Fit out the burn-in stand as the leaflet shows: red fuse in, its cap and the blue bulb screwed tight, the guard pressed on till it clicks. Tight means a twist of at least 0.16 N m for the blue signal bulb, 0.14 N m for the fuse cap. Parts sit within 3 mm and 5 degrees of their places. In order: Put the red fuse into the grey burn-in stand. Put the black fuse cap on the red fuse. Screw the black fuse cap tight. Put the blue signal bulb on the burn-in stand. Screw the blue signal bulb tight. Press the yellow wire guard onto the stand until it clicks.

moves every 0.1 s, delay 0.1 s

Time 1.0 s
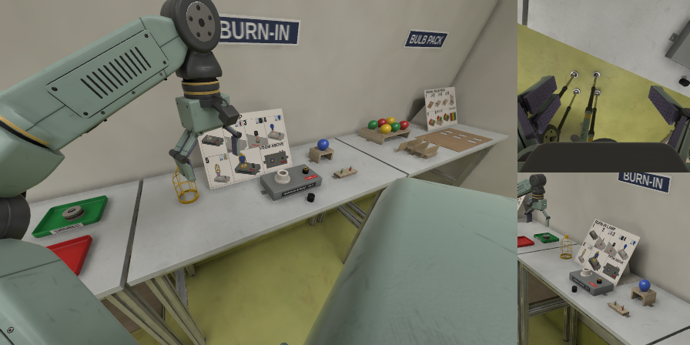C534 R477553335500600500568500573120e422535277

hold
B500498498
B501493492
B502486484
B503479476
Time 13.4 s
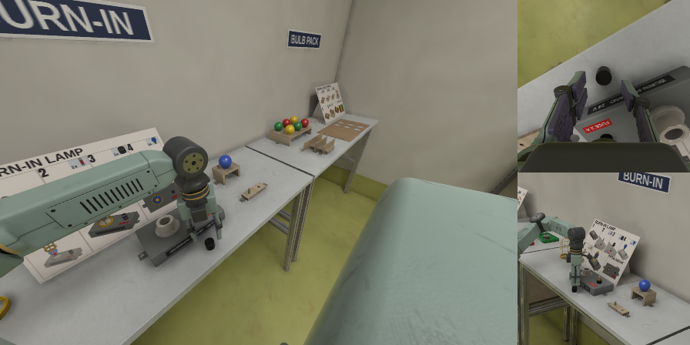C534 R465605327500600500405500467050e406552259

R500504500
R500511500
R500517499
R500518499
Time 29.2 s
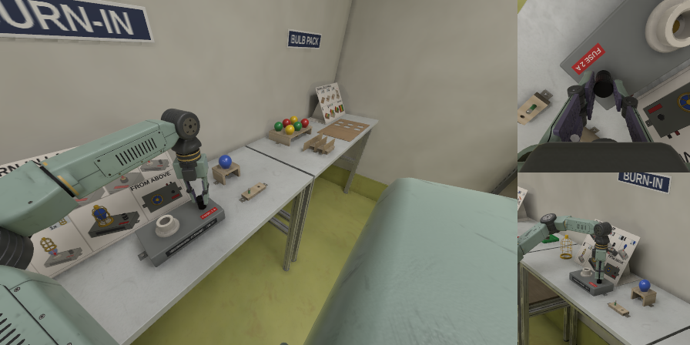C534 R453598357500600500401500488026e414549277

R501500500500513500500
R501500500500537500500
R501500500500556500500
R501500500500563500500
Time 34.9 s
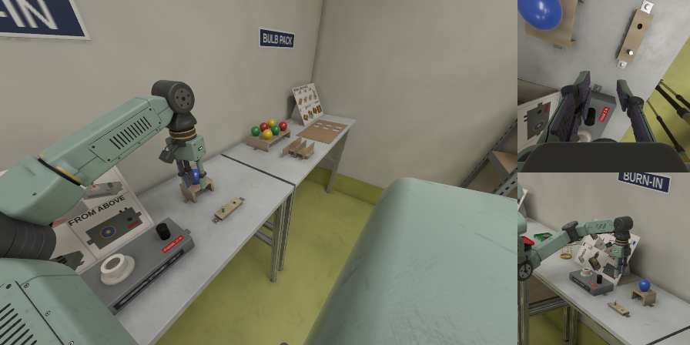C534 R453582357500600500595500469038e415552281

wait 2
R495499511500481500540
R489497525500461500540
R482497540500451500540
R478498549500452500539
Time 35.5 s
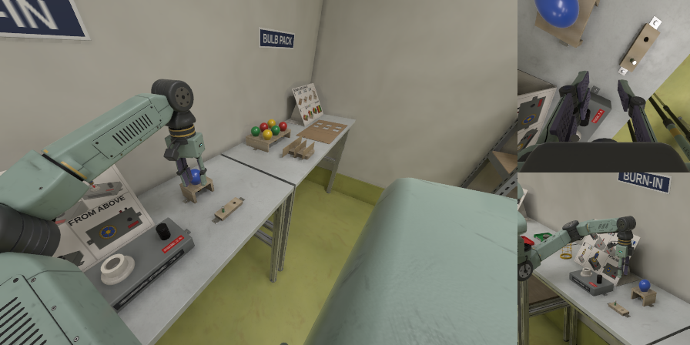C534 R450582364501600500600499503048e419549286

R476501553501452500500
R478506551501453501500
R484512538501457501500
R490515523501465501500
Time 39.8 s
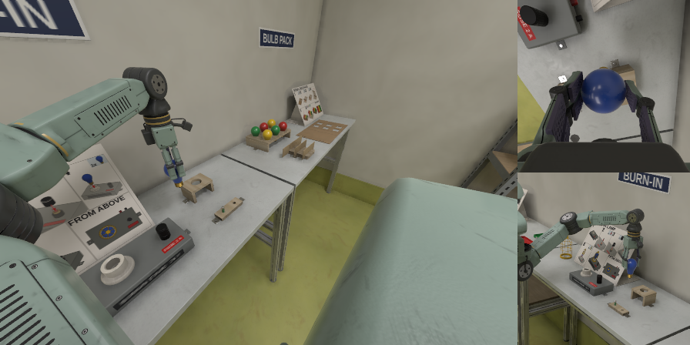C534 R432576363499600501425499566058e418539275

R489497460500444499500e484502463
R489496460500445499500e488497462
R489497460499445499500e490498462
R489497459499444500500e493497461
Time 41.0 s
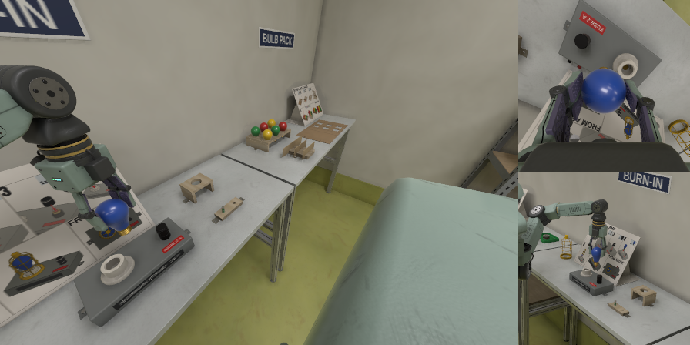C534 R419574316500600500500500400058e411538230

R493509474499446500500e508497472
R495510483499451500500e506499481
R497510491499459500500e502502489
R499507497500476499500e499504496
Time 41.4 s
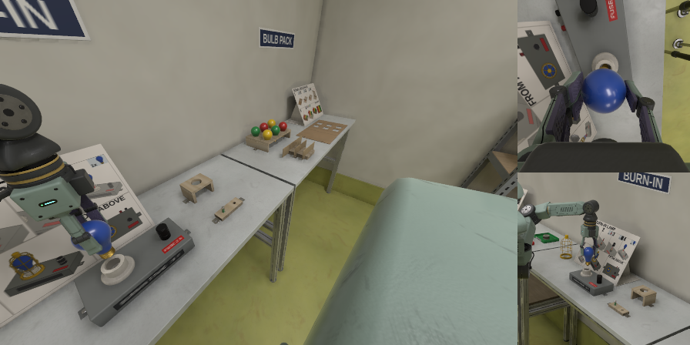C534 R416577304500600500574500433058e414539217

hold
R500500500500499500500
hold
R500501500500499500500
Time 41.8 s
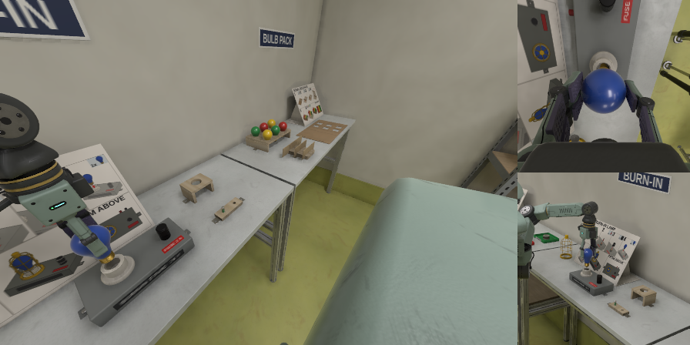C534 R416579304501600500583500444058e414539216

R500506499500494500500
R500511499500488500500
R500514500500484500500
R500513500500485500500
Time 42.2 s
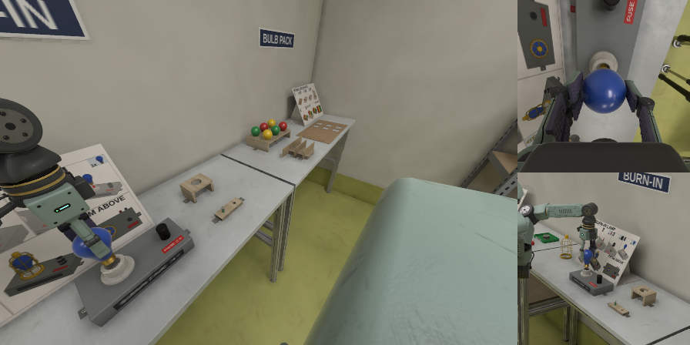C534 R416581304500600500587500451058e414539215

R500511500500491500500
R500507500500501500500
R500504500500524500500
R500503499500547500500e484527505
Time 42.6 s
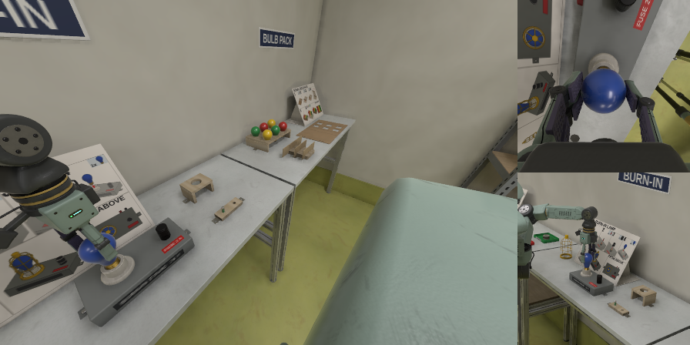C534 R416586304500600500591500459058e414539215

R500503499500561500500
R500503500500563500500
R500503500500563500500e490520506
R500503500500564500500e495511503
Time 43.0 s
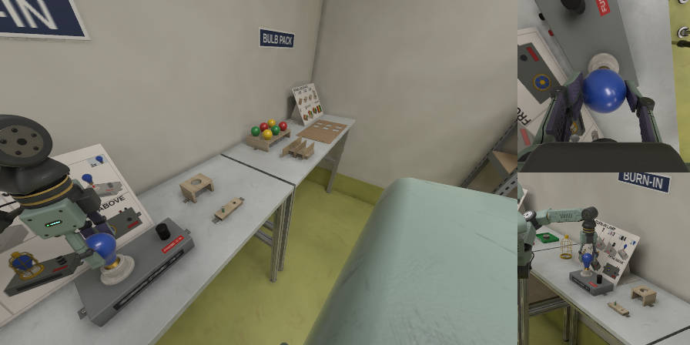C534 R416586304500600500542500409058e408549217

R500503500500563500500e498505500
R500503500500563500500e500500499
R500503500500564500500e501499498
R500503500500564500500e499503499
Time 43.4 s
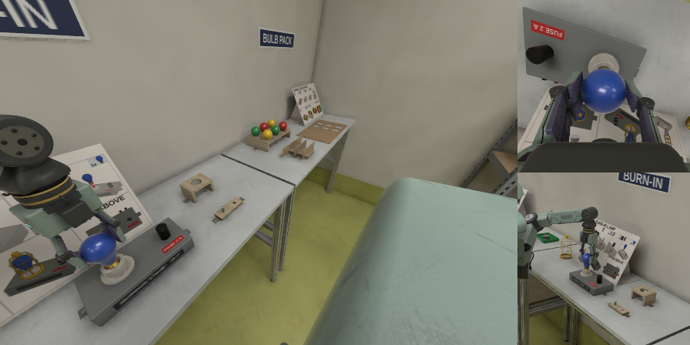C534 R416586304500600500455500411058e407551218

R500503500500563500500e499503500
R500503500500564500500e499503500
R500503500500563500500e499502500
R500503500499563500500e500499499
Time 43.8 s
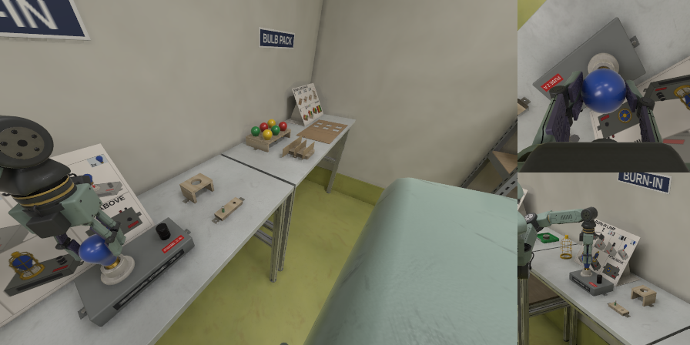C534 R416586304499600500402500479058e407551218

R500503500499563500500e501498499
R500503500500564500500e499503500
R501503500500563500500e499503499
R501503500500564500500e499503500
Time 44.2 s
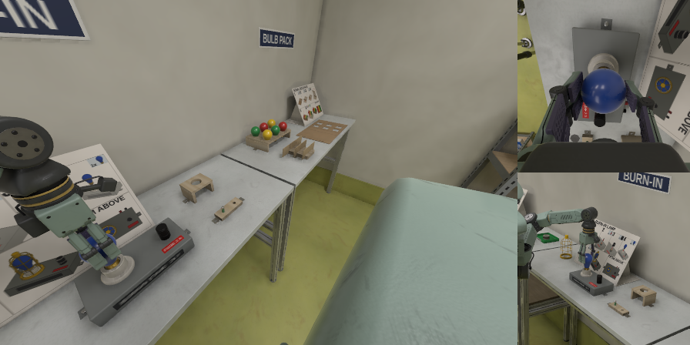C534 R416586304500600500429499571058e407552218

R501503500500565500500e500502500
R501503500500563500500e501499499
R501503500500564500500e501498499
R501503500500565500500e499503500
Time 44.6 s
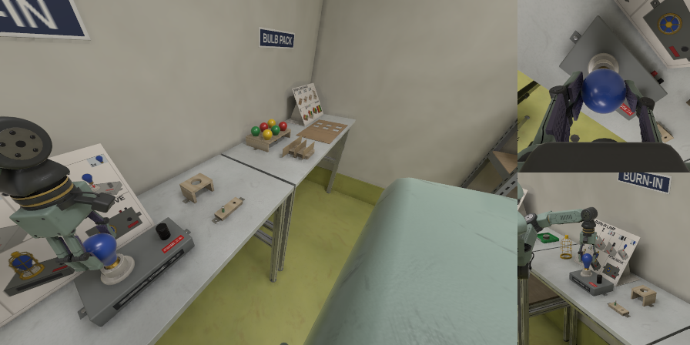C534 R416586304500600501512499599058e407551218

R501503499500563500500e499503500
R501503499500564500500e497507502
R500503499499563500500e498504501
R500503499499559500500e496508503
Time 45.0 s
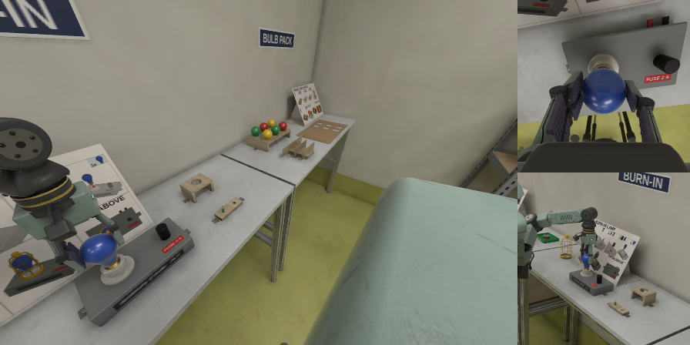C534 R416586304500600501579499561058e407552218

R500503499500538500500
R500503499500516500500
hold
hold
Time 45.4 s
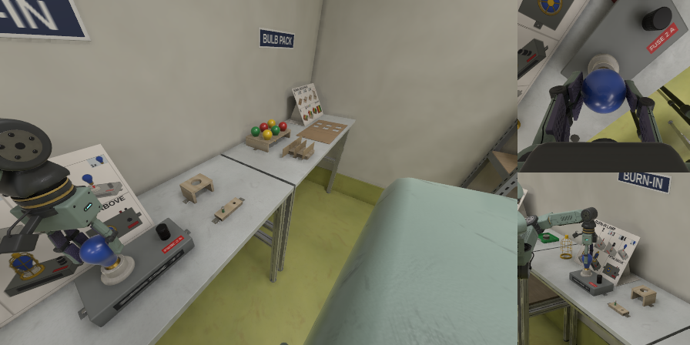C534 R416587304500600501599499510058e405555219

R500503499499501500511
hold
hold
hold
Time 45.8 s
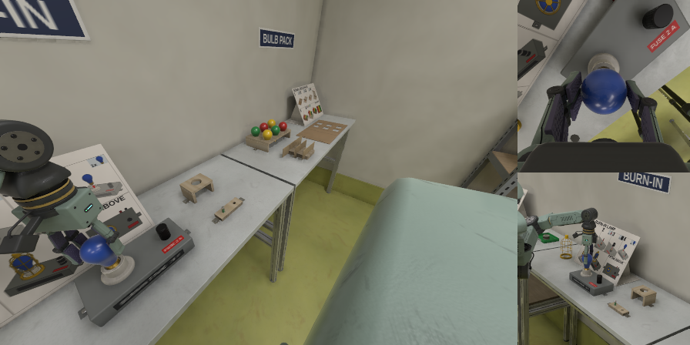C534 R416587304501600500600499509069e406555219

R500499500500496500500
R500499501500476500500
R500498501500454500500e511477492
R500498500500441500500
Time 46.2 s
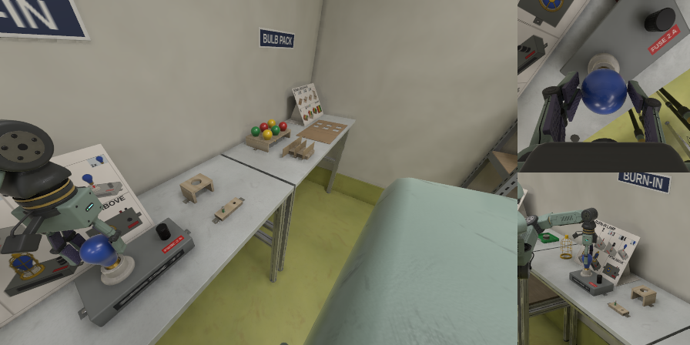C534 R416587304501600500595499531069e408551218

R500498500500439500500
R500500500500440500500e509484495
R500500500500440500500e503495498
R500500500500440500500e501499498
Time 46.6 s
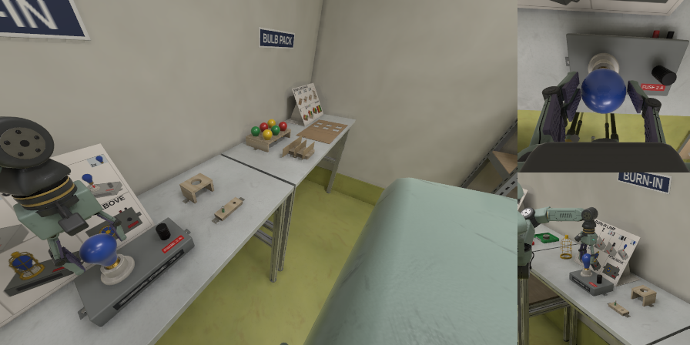C534 R416587304500600500538500593069e411543216

R500500500500439501500e500500499
R500500500500440501500e499502500
R500500500500441500500e500500499
R500500500500440500500e501498499
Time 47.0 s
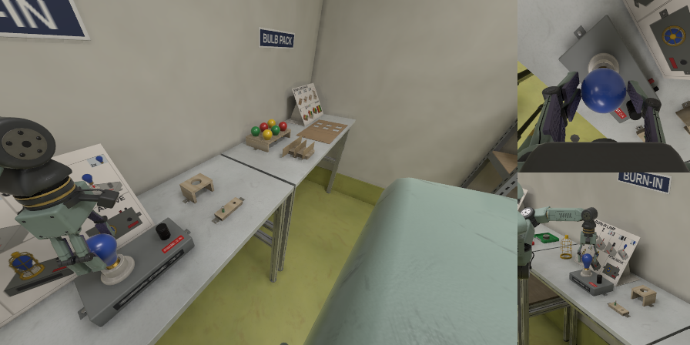C534 R416586304499600500463500593069e412543216

R500500500500440500500e499502500
R500500500500439500500e499502499
R500500500500439500500e500499499
R500500500500439500500e500500500
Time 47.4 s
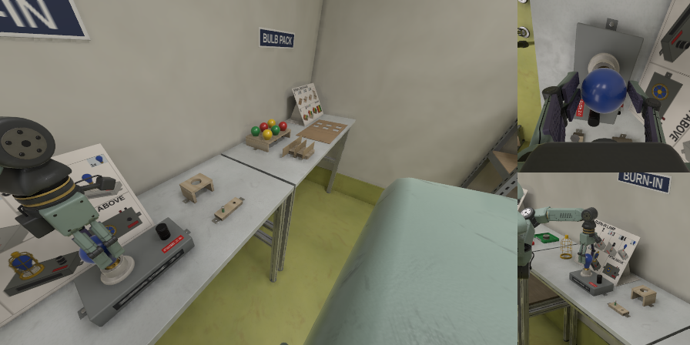C534 R416586304500600500406500533069e412543216

R500500500500440500500e499503500
R500500500500440500500e500500500
R500500500500440500500e500499500
R500500500500439500500e499502500
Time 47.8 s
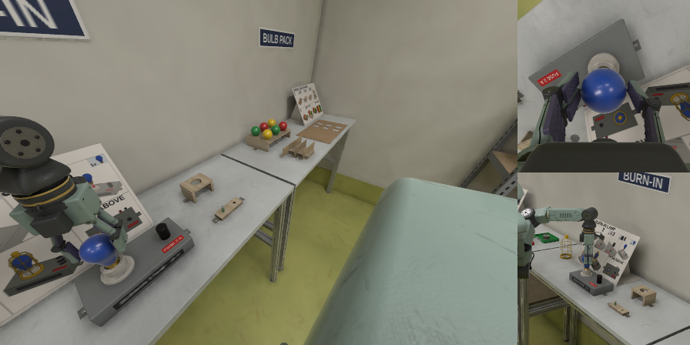C534 R416586304500600500420500440069e412543216

R500500500500440500500e499502501
R500500500500439500500e500500500
R500500500500441500500e499501500
R500500500500440500500e499502500
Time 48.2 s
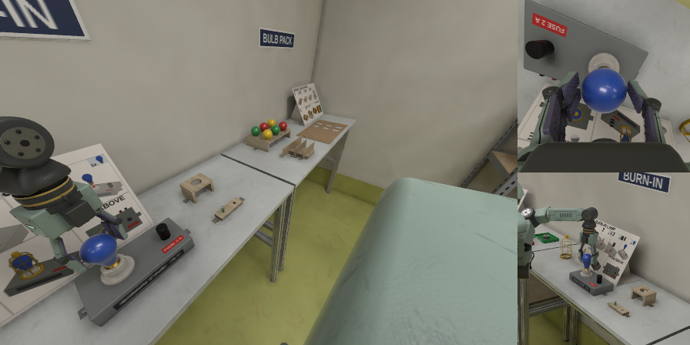C534 R416586304500600500483500401069e412543216

R500500500500443500486e500500500
R500500500500464500500
R500500500500485500500
hold
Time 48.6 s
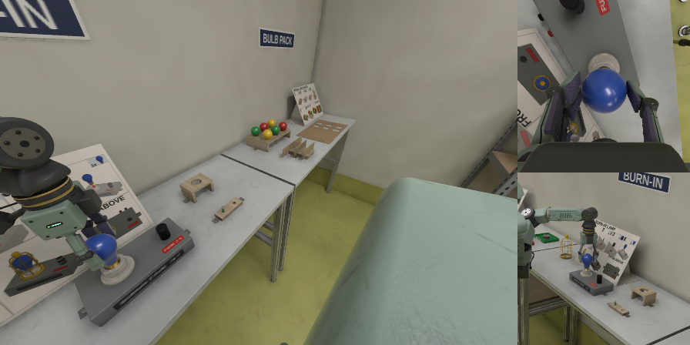C534 R416586304500600500555500416059e412543215

R500501500500504500500
R500501500500524500500
R500501500500546500500
R500501500500558500500
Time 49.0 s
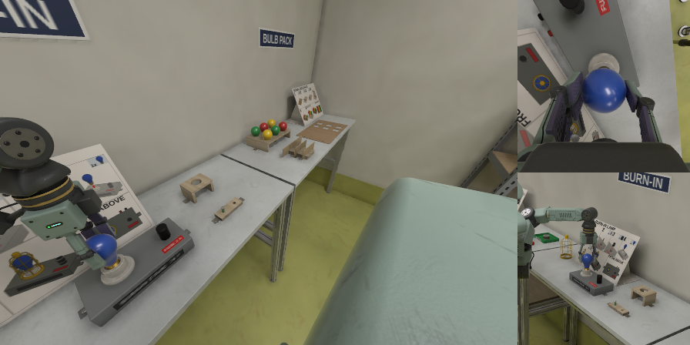C534 R416586304500600500544500410058e411544216

R500501500500561500500e491517506
R500501500500561500500e497506503
R500501500500560500500e499503501
R500501500500561500500e500501500
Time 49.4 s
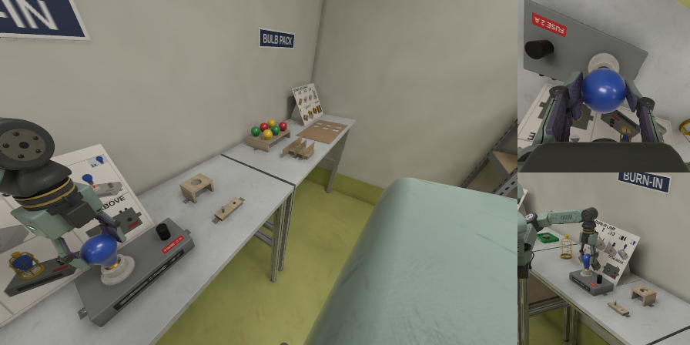C534 R416587304500600500462500407058e407551218

R500501500500561500500e499502501
R500501500500561500500e499502501
R500501500500561500500e501498500
R500501500500561500500e500501500
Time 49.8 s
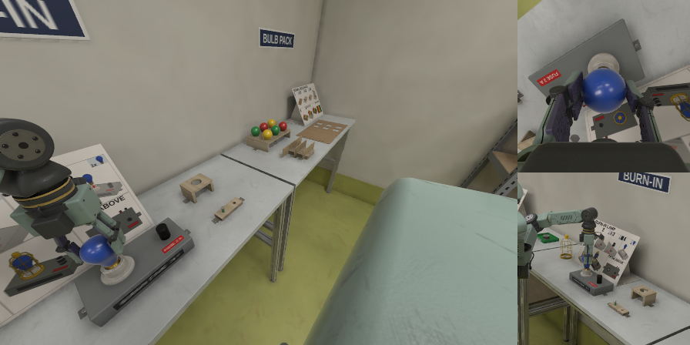C534 R416587304500600500402500479058e407552218

R500501500500561500500e500501500
R500501500500560500500e501498499
R500501500500560501500e499501500
R500501500500561501500e499502500
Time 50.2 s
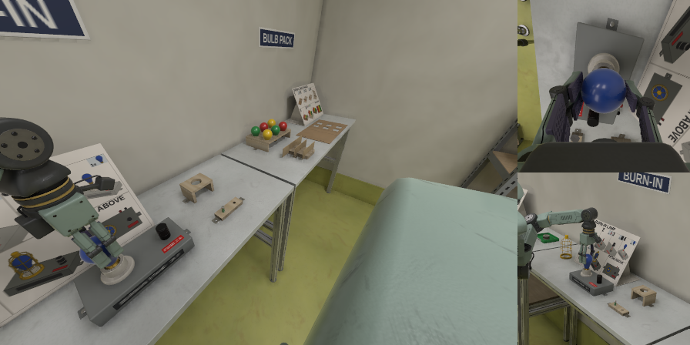C534 R416587304500600500414500552058e407552218

R500501500500561500500e501499499
R500501500500561500500e501499499
R500501500500561500500e501498499
R500501500500560500500e500500500
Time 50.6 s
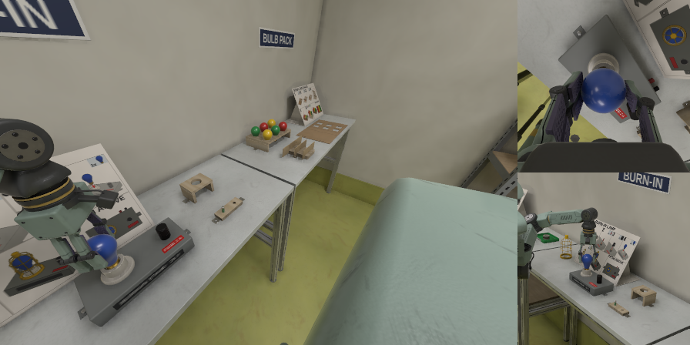C534 R416587304500600500485500599058e407552218

R500501500500560500500e499502500
R500501500500561500500e500500500
R500501500500561500500e497506503
R500501500500561500500e498504501
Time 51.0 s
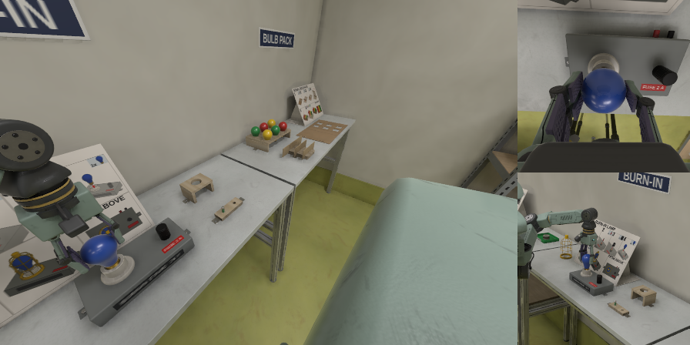C534 R416587304500600500566500575058e407552218

R500501500500557500500e497507502
R500501500500536500500
R500501500500515500500
hold
